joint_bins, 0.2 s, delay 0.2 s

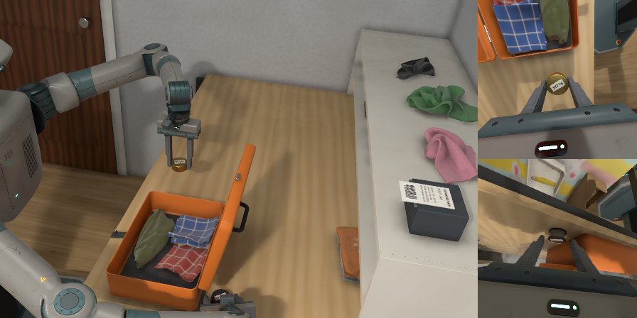R joints 77 34 -80 46 -47 87 -96, 730 -223 41, -16 77 -61, -98 -21 0, 68. L joints 101 44 -88 115 100 -95 -25, 540 210 161, 0 0 -100, -99 11 0, 54. Torso joints 589. Base. Camera 774 -1033 1068, -3 82 -57, 99 8 6

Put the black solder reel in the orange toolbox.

127 128 128 130 128 126 129 135 128 128 128 128 128 128 128 97 128 128 128 128
